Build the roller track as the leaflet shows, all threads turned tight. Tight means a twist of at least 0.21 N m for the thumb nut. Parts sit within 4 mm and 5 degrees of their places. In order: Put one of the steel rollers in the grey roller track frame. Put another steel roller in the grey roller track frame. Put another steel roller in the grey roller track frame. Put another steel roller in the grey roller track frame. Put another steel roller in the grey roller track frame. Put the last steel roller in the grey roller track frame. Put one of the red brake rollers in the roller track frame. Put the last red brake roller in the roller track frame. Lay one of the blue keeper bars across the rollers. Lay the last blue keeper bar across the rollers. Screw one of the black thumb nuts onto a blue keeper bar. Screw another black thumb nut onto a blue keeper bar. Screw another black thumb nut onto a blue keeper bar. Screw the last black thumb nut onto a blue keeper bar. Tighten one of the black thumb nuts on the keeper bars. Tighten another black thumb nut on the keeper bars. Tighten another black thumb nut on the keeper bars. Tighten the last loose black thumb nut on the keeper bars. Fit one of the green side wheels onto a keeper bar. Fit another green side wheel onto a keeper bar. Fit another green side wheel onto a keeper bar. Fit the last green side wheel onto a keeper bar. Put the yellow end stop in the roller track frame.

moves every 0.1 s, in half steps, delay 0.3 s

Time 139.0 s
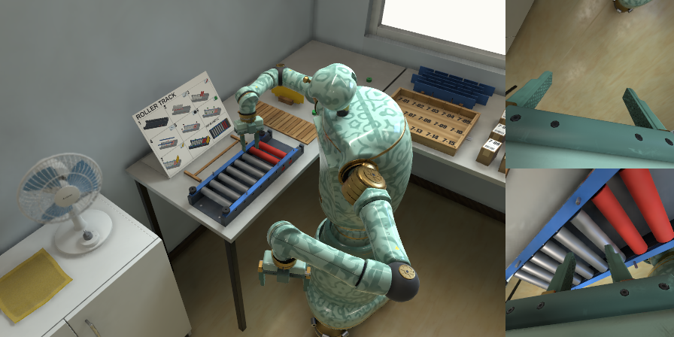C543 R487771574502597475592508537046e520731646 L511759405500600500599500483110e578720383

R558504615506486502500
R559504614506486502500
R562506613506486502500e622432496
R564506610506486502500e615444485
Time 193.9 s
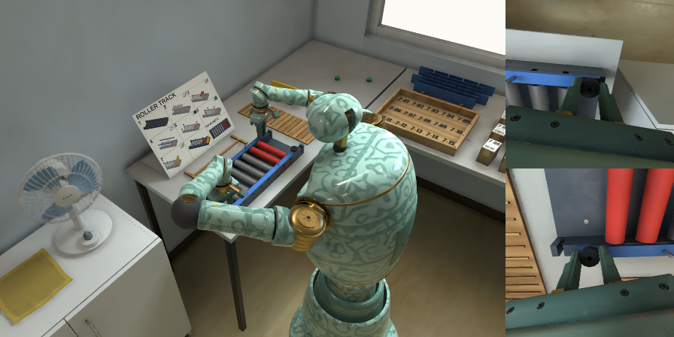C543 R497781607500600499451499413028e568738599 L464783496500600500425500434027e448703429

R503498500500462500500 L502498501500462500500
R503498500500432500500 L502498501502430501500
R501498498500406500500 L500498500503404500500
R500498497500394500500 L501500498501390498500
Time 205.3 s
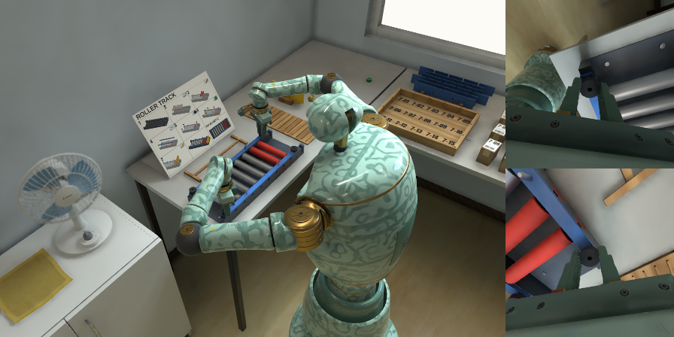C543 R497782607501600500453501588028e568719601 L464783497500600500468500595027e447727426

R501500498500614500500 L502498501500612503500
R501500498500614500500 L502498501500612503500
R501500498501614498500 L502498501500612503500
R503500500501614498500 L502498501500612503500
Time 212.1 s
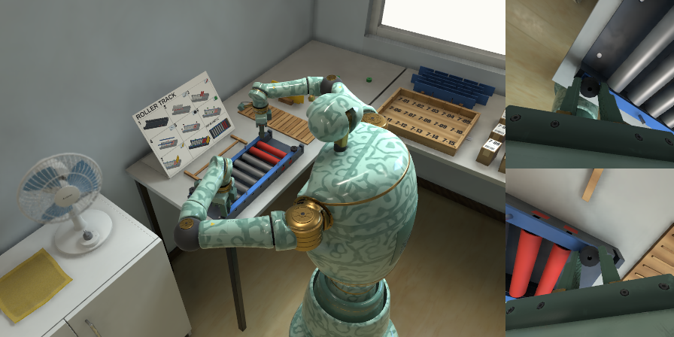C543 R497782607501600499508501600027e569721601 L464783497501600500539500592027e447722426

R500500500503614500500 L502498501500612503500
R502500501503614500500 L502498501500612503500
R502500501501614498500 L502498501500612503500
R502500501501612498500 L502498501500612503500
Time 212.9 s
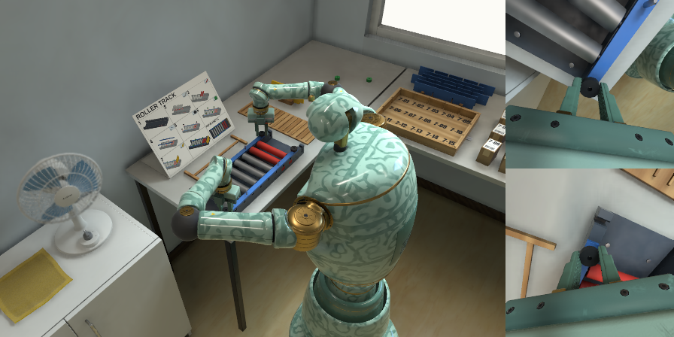C543 R497782607499600498599501483027e569728601 L463783496501600500589499455027e447712428

R503500500500604497500 L502498501502612501500
R503500500500566497500 L502498501502612501500
R503500500500526497500 L502498501502612501500
L502496501502612501500
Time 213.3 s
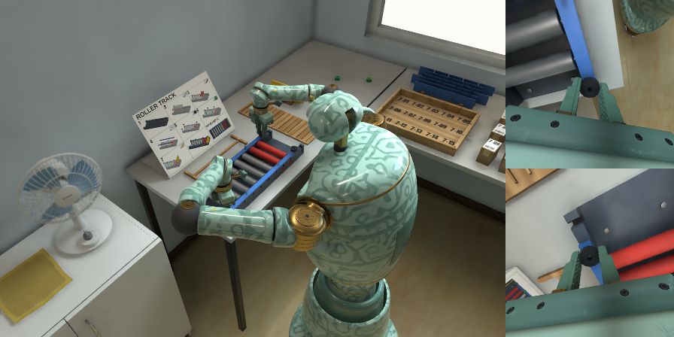C543 R497782607499600499554500416027e570732601 L463783496500600500527500404027e447708429

L502496501502606501500
L502496501502566501500
L502496501502524501500
hold
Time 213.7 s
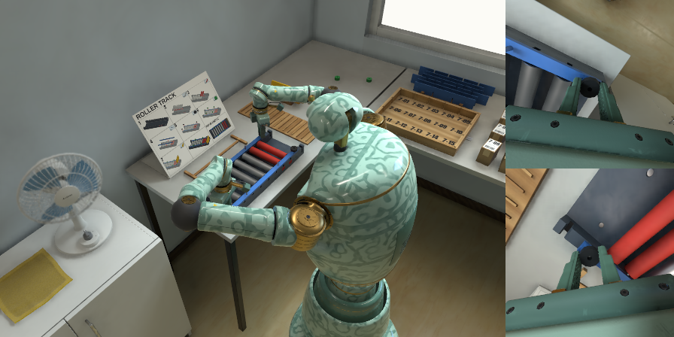C543 R497782607499600500527500404027e569733600 L463783496500600500448500415027e448704430

hold
R503500500498484499514 L502496501500484500514
R503500500498462499500 L502496501500462500500
R503498500500430497500 L503498500500430500500
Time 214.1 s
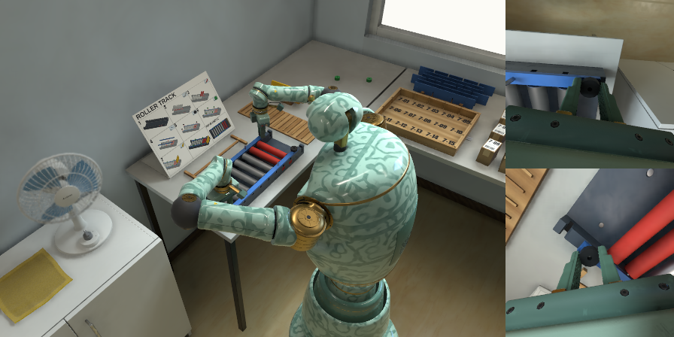C543 R497782607499600500527500404027e569733600 L463783496500600500425500434027e448703430

R501498498501402498500 L501500498500404500500
R498496499500390500500 L501500498501390498500
R500498500499388502500 L501500498501388498500
R501498498498386499500 L501500498500388500500
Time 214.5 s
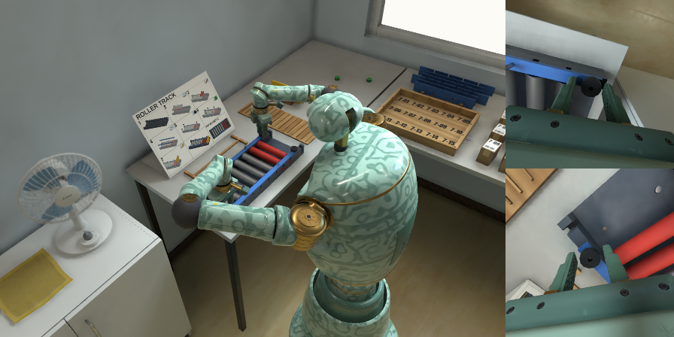C543 R497782607500600499552499414041e569731600 L464783497500600500446500416041e448704430

R501498498500386500500 L500500497500388500500
R500498500500388500500 L500500497500388500500
R501498498500386500500 L500498500501388498500
R501498498498386499500 L502498501501388498500
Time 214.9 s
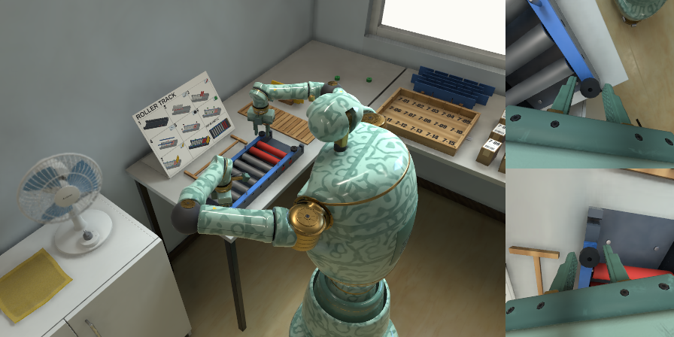C543 R497782607500600499598500480041e569727601 L464783497500600500524500403041e447708429

R501500498498388499500 L501500498500388500500
R500498500499388502500 L501500498500388500500
R500498500499386502500 L501500498500388500500
R502498501500386500500 L501500498500388500500
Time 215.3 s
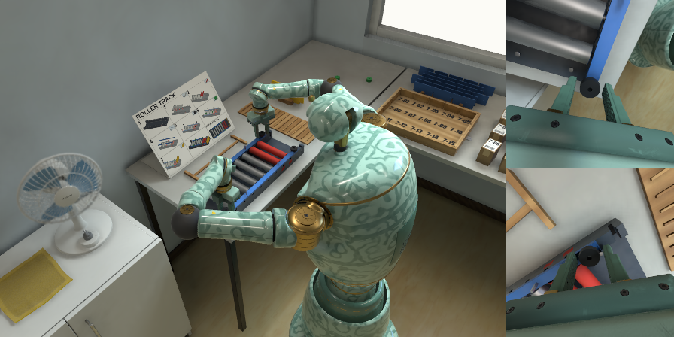C543 R497782607501600500587500550041e569724601 L464783497500600500582500443041e447712427

R500500500500388500500 L500498500500388500500
R501498498498388499500 L500498500500388500500
R501498498498388499500 L500500500500388500500
R500498500500386500500 L501500498501388498500
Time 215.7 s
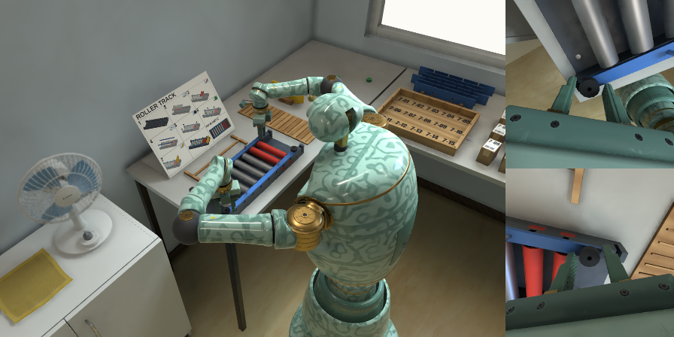C543 R497782607501600500512500599041e569720601 L464783497500600500595500531041e446717427

R500498500499386502500 L503500500501388498500
R501498498498388499500 L503500500500388500500e500518500
R501500498498388499500 L501500498500388500500
R500498500500386500500 L500498500500388500500
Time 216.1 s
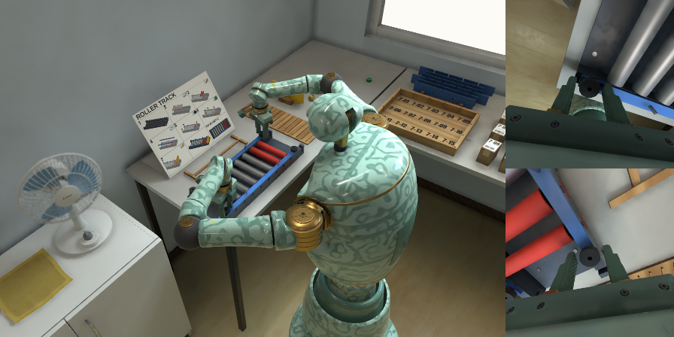C543 R497782607501600500434500576041e568718601 L463783497501600500541500591041e447723426

R500498500500394500500 L500498500500388500500
R502498501500434500500 L503498500500390500500
L501500498501390498500
L501500498501388498500
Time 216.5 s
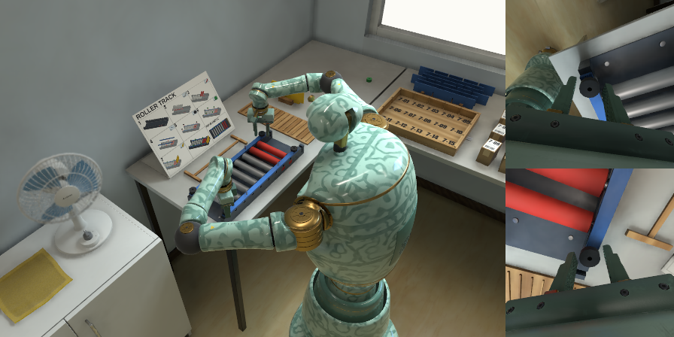C543 R497782607500600500400500502041e568715601 L463783497500600500461500592041e447727426

R501498498500500500500 L501500498500396500500
L501500498500434500500
L500500500500476500500
hold
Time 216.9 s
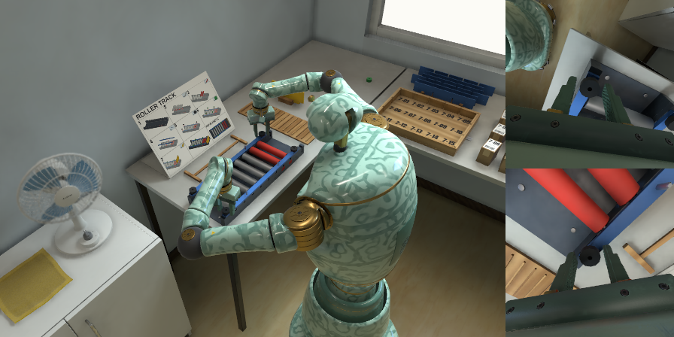C543 R497782607500600500404500473041e568715601 L464783497500600501410500544041e448733425

hold
R501500498500500500460 L501498498500502500460
hold
L501498498500500500500
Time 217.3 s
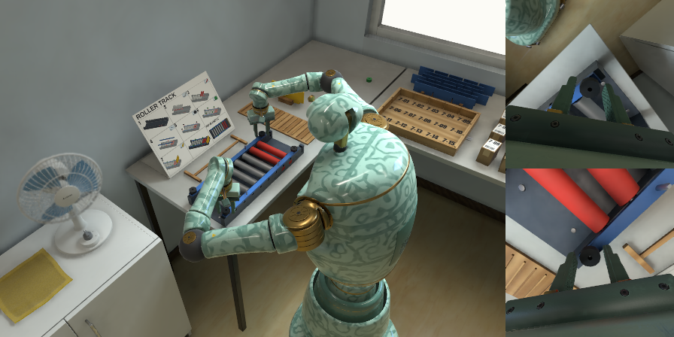C543 R497782607500600500404500473041e568715601 L464783497500600501400500505041e448736426

hold
R503500500500504500500 L501498498500502500500
R503500500500516500500 L501498498500516500500
R503500500500536500500 L501500498500536500500
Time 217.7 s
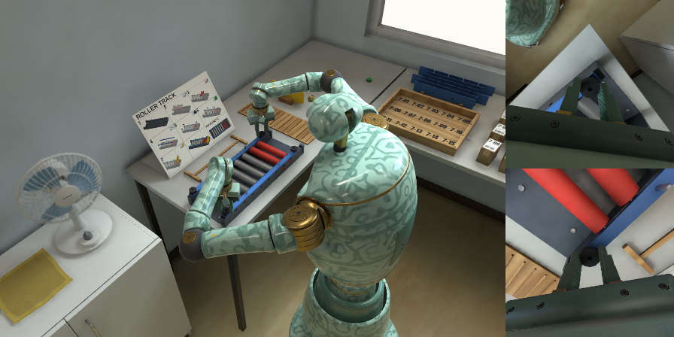C543 R497782607500600500404500473027e568715601 L464783497500600501400500506027e448736426

R503500500500568500500 L501500498500566500500
R503500500500594500500 L501500498499592502500
R501500498500606500500 L501500498499604502500
R501500498500610500500 L501500498499606502500
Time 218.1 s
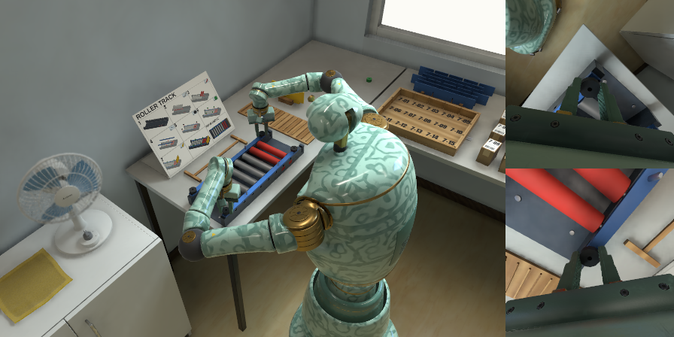C543 R497782607500600500400500492027e568715601 L464783497500600501403500524027e448735426

R503500500500610500500 L501500498499606502500
R503500500500610500500 L500500500499606502500
R503500500503610500500 L500498500499608502500
R501500498503608500500 L500498500500606503500
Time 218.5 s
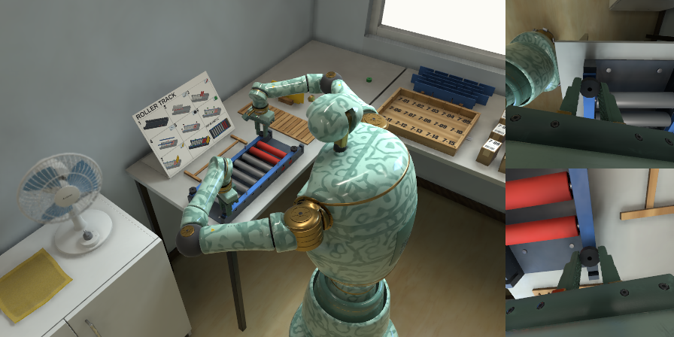C543 R497782607500600500423501564027e568717601 L464783497501600500446500584027e447729426

R501500498501610498500 L500498500500606503500
R501500498502610501500 L500498500500606503500
R503500500503608500500 L502498501500606503500
R503500500501608498500 L502498501500606503500
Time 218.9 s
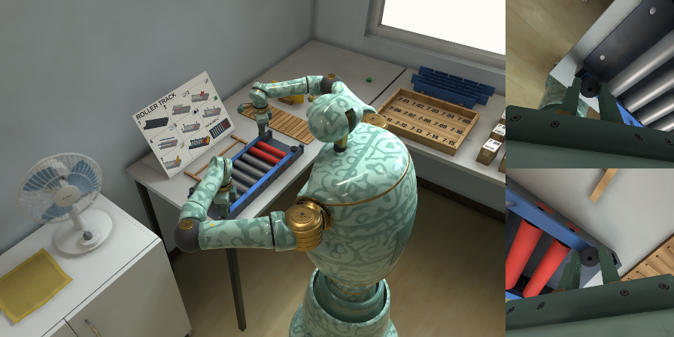C543 R497782607501600499492501600027e568719602 L464783497501600500521500598027e447724426

R503500500501608498500 L502498501500606503500
R503500500501610498500 L502498501500606503500
R501500498501610498500e500522497 L502498501500606503500
R501500498501608498500 L502498501500606503500
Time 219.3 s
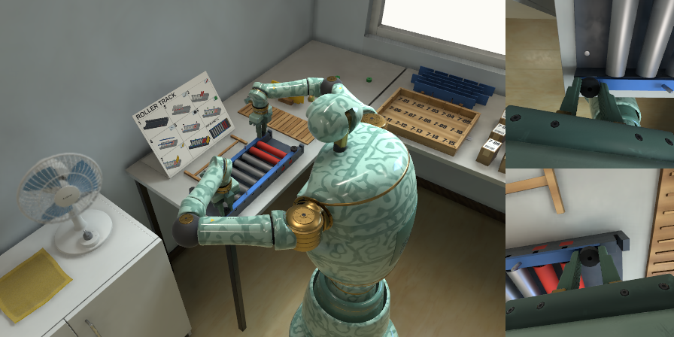C543 R497782607500600499566501575027e569722602 L464783496501600500584499554027e446719426

R503500500501608498500 L502498501502608504500
R503500500501612498500 L502498501502608504500
R503500500501614498500 L502498501502608504500
R503500500501606498500 L502498501502602504500
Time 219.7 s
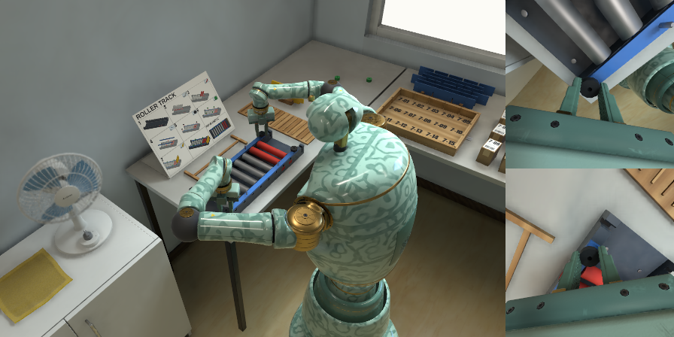C543 R497782607500600499600500506027e569726601 L464783496501600500598499480027e447714427

R503500500500570500500 L502498501502566501500
hold
L502498501502508501500
R503500500
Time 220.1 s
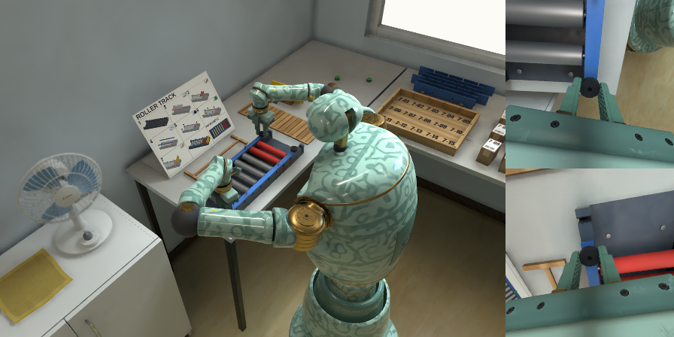C543 R497782607500600500578500438029e569730601 L463783496500600500561499421027e447710428

R503500500500512500500 L502498501502512501500
R503500500500550500500 L502498501502550501500
R503500500501590498500 L502498501502592501500
R501500498501606498500 L502498501502610501500
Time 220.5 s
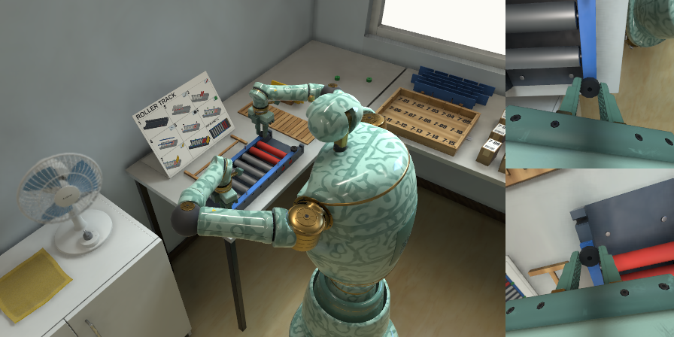C543 R497782607499600499574500433028e569730601 L463783496500600500557500418027e447709428

R501500498500600500500 L500498500502602501500
R501500498500564500500 L499498502502564501500
R503500500500526500500 L499498502502526501500
hold
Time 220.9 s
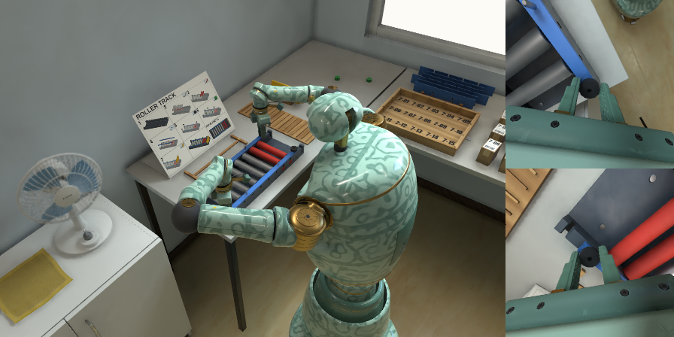C543 R497782607500600500523500403028e569732600 L464783496500600500500500400030e447707429

hold
R501500498498504499515 L499498502502500501514
hold
hold
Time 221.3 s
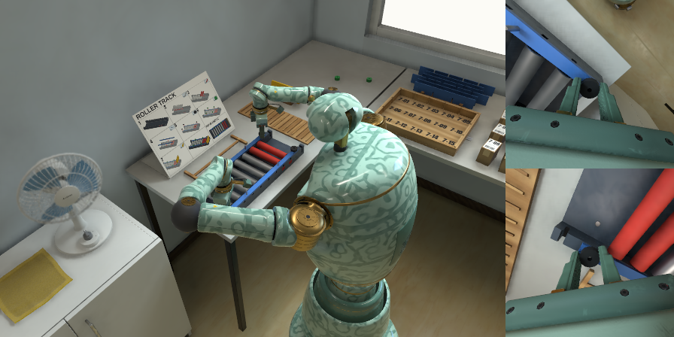C543 R497782607500600500505500400028e569734600 L464784496500600500480500402027e448706429

R500498500
R500494500 L501494498
R500472500 L501470498
R505450504 L501446493500498500500
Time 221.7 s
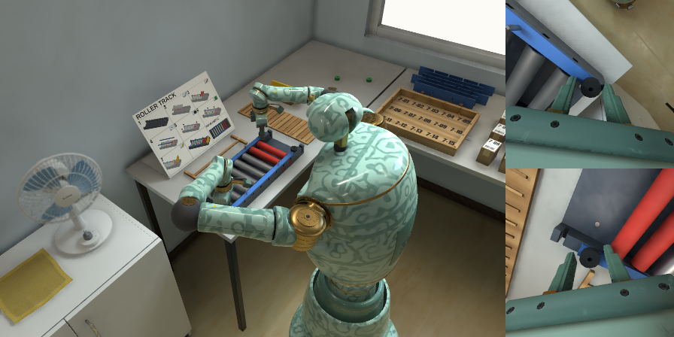C543 R497782607500600499504499400043e569734600 L463783497500600501480501402041e448706429

R527444521502506501500 L493434464500488500500
R551456542500512500500 L484436429498476499500
R572482558500514500500 L476452403498466499500
R583504569500516500500 L473470388500460500500
